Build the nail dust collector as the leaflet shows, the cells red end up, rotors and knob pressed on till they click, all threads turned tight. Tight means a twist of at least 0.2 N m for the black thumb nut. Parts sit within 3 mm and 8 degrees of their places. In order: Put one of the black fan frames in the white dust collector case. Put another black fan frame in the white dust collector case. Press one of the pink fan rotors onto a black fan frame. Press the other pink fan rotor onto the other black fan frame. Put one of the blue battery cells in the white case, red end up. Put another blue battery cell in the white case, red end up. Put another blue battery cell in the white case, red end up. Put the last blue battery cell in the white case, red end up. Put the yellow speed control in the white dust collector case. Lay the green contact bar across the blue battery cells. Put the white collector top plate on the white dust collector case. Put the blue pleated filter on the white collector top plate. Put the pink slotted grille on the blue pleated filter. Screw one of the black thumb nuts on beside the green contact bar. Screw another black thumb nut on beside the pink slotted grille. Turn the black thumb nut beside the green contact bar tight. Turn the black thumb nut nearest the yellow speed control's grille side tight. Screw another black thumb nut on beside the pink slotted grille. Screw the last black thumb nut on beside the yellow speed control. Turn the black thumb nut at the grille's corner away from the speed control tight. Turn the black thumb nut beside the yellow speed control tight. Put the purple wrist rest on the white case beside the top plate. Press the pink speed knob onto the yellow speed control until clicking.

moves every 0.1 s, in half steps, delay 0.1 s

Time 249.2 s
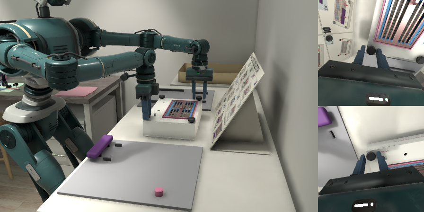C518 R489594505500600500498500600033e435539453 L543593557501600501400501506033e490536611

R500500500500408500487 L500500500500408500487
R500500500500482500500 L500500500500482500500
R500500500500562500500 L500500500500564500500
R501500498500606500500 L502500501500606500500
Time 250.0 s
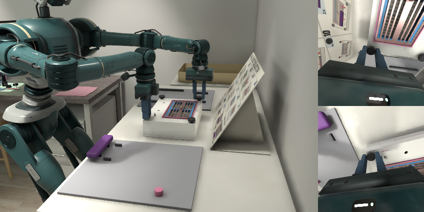C518 R489594505500600500543500590025e435540453 L544593557501600501413500550025e490536611

R500500500500616500500 L500500500500616500500
R500500500500616500500 L500500500500614500500
R502500501502616501500 L500500500500614500500
R502500501502614501500 L500500500501616498500
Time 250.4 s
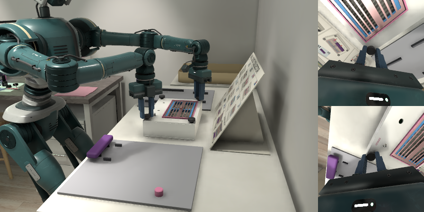C518 R489594505500600500596500528025e435542454 L544593557501600501479500598025e490536611

R500500500500614500500 L500500500501616498500
R500500500500616500500 L500500500500616500500
R502500501500616500500 L500500500500614500500
R502500501500616500500 L502500501501616498500
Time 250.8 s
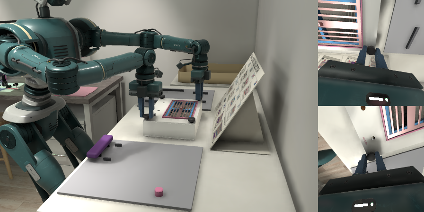C518 R489594505500600500586500448025e435543454 L544593557501600500558499581025e490536611

R503500500500614500500 L502500501501616498500
R501500498500614500500 L502500501501614498500
R501500498500616500500 L502500501501616498500
R501500498500616500500 L502500501501616498500
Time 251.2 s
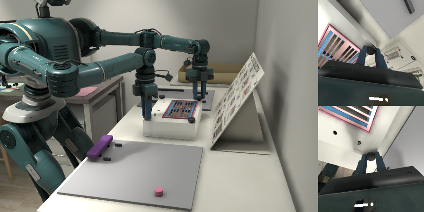C518 R489594505500600500520500402025e435545454 L543593557501600500599499512025e490535611

R501500498500616500500 L502500501501616498500
R501500498500616500500 L502500501501616498500
R501500498500616500500 L502500501501616498500
R501500498500616500500 L502500501501616498500
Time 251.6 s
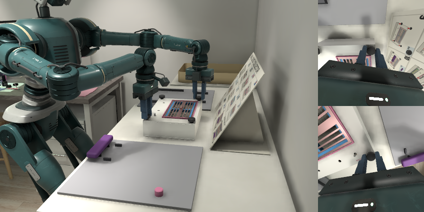C518 R489594505500600500441500419025e435548455 L543593557500600500576500435025e490535611

R501500498500616500500 L502500501501616498500
R501500498500616500500 L502500501501614498500
R501500498500618500500 L502500501501616498500
R501500498500616500500 L502500501501616498500
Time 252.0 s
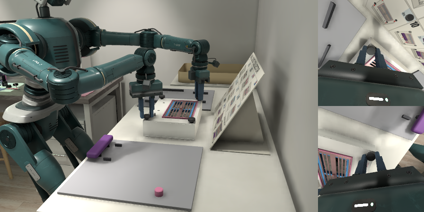C518 R489594505500600500401500490025e434551456 L543593557501600501503501400025e491535611

R501500498500608500500 L502500501501608498500
R501500498500570500500 L502500501500568500500
L502500501500528500500
hold
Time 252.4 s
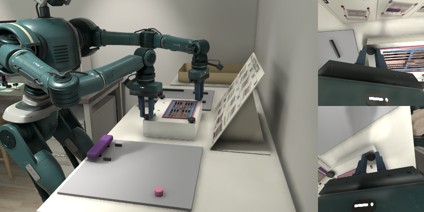C518 R489594505500600500413500549025e434553456 L543593557501600500444501417025e491535611

hold
R501500498500454500510 L502500501500452500510
R501500498500408500508 L502500501500406500508
R501498498498384499500 L500500497500384500500
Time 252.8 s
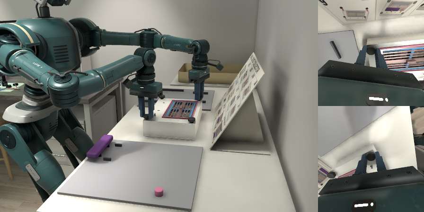C518 R489594505500600500405500531030e434551456 L544593557501600500463501407033e491535611

R499500502500384500500 L498500499500384500500
R499500502500384500500 L498500499500384500500
R500500500500384500500 L500500500499384502500
R500500500500384500500 L500500500499384502500
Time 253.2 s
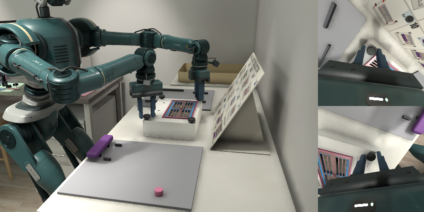C518 R489594505500600500413500450033e434548455 L544593557501600501544500410033e491535611

R500500500500386500500 L500500500500386500500
R500500500500386500500 L500500500500386500500
R500500500500386500500 L498500499498384499500
R500498500500384500500 L500500500498382499500
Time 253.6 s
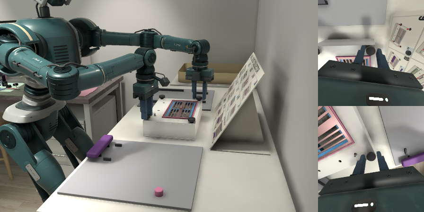C518 R489594505500600500478500402033e435546455 L544593557501600501596500471033e490535611

R500498500500384500500 L500500500500384500500
R500500500501384498500 L500500500499386502500
R500500500501384498500 L500500500499384502500
R500500500500386500500 L500500500500386500500
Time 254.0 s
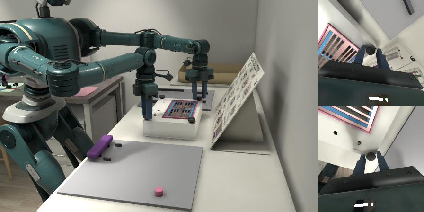C518 R489594505500600500558500419033e435544454 L544593557501600500585499552033e490536611

R500500500500384500500 L500500500500386500500
R500500500500384500500 L500500500500384500500
R500500500500384500500 L500500500500384500500
R500500500500384500500 L500500500500384500500
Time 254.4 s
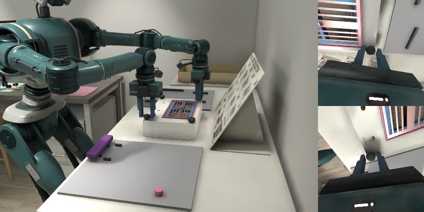C518 R489594505500600500599500488033e435542454 L544593557501600501519499598033e490536611

R500500500500384500500 L500500500500384500500
R500500500500386500500 L500500500500384500500
R500500500500386500500 L500500500500384500500
R500500500500386500500 L500500500498386499500
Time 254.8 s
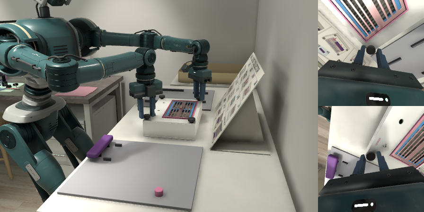C518 R489594505500600500576500565033e435540454 L544593557501600501440500580033e490537611

R500500500500384500500 L500500500498384499500
R500500500500384500500 L500500500499384502500
R500500500500386500500 L500500500499386502500e501496496
R500500500500384500500 L500500500499384502500
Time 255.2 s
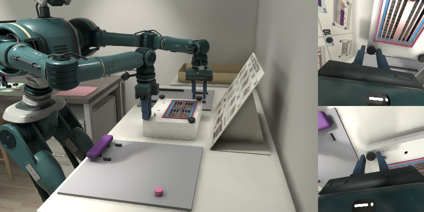C518 R489594505500600500503500600033e435539453 L544593557501600501400501510033e490537611

R500500500498400499487 L500500500500400500487
R500500500500478500500 L500502500500478500500
R500500500500560500500 L498500499500560500500
R500500500500606500500 L500500500500606500500
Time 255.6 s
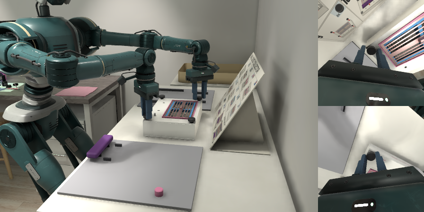C518 R489594505500600500464500593025e435538453 L544593557501600501405501470033e490537611

R500500500500614500500 L500498500500614500500
R500500500500616500493 L500500500501616498500
R500500500500616500504 L500500500501616498500
R500500500500616500500 L500498500500616500493
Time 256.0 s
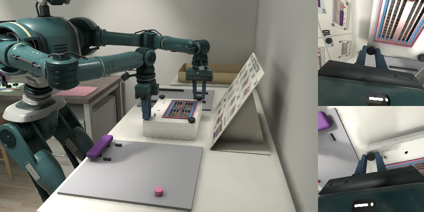C518 R489594505500600500543500590025e435540454 L544593557501600501413500549025e490536611

R500500500500616500500 L500498500500616500504
R500500500500614500500 L500498500500614500500
R500500500500616500500 L500498500501616498500
R502500501500616500500 L500498500501616498500
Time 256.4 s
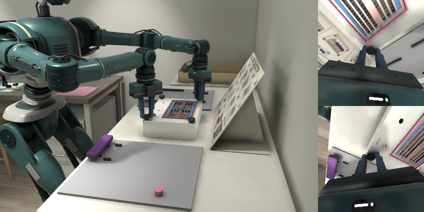C518 R489594505500600500596500528025e435541454 L544593557501600500478500598025e490536611

R502500501500616500500 L500498500500614500500
R502500501500616500500 L500498500502614501500
R502500501501614498500 L500498500501616498500
R502500501501614498500 L500498500501616498500
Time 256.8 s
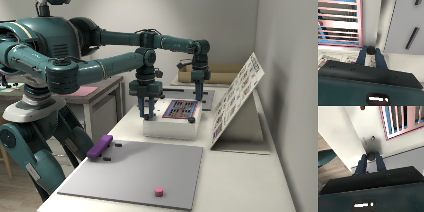C518 R489594505500600500585500448025e435543454 L544593557500600501557499582025e490535611

R502500501500616500500 L500498500501616498500
R503500500500616500500 L500498503500616500500
R503498500500616500500 L500498503500616500500
R503498500501616498500 L502498501501614498500
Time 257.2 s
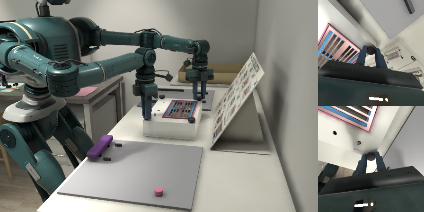C518 R489594505499600500519500402025e435545455 L543593557501600500599499512025e490535611

R501498498500616497500 L502498501501614498500
R501498498498614499500 L502498501501616498500
R501498498500616500500 L502498501501616498500
R501498498500616500500 L502498501501614498500
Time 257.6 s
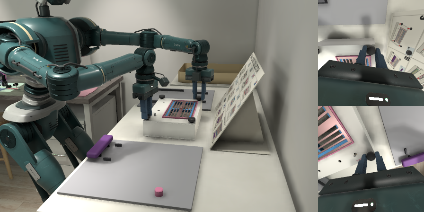C518 R489594505500600500440500420025e434548455 L543593557500600500576500435025e490535611

R501500498500616500500 L502498501501614498500
R500500500500616500500 L502498501501616498500
R500500500500616500500 L502498501501616498500
R500500500500616500500 L502498501501616498500
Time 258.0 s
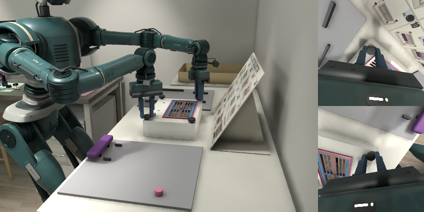C518 R489594505500600500400500490025e434551456 L543593557501600501503500400025e490535611

R500500500500608500500 L502498501501608498500
R500500500500570500500 L502498501500570500500
L503498500500528500500
R498498499500504500500
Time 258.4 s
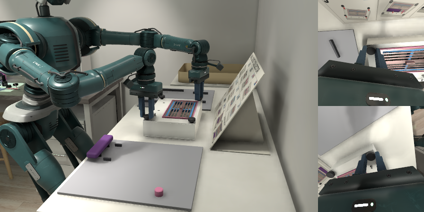C518 R489594505500600500413500550025e434553457 L543593557500600500445500417025e490535611

hold
R498498499500492500510 L502498501501492498510
R500498500500454500508 L502498501501452498508
R500500500500412500500 L500500500500410500500
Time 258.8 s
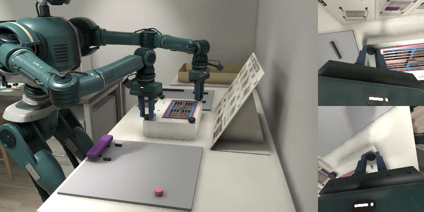C518 R489594505500600500411500545035e434552456 L544593557501600501448501414033e490534611

R500502500500390500500 L500502497499388502500
R500500500500384500500 L498500499499386502500
R500498500500384500500 L498500499500384500500
R500500500500384500500 L499500502500384500500
